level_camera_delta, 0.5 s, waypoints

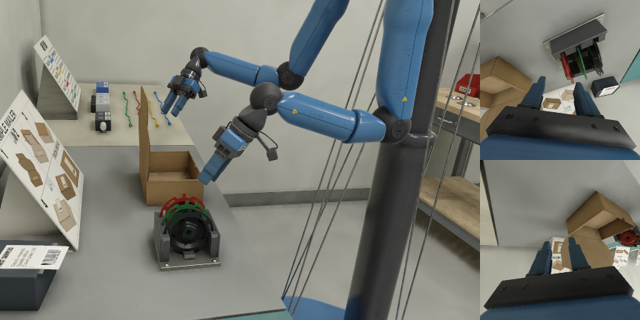R -201 395 1471, -38 74 -56, 83 0 -56, 34. L -37 411 972, -52 85 -9, -24 -25 -94, 55. Base. Camera 567, 3 35 94, 100 -9 0

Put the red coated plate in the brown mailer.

R500500500501499500500 L498522482528442518468 B500500500
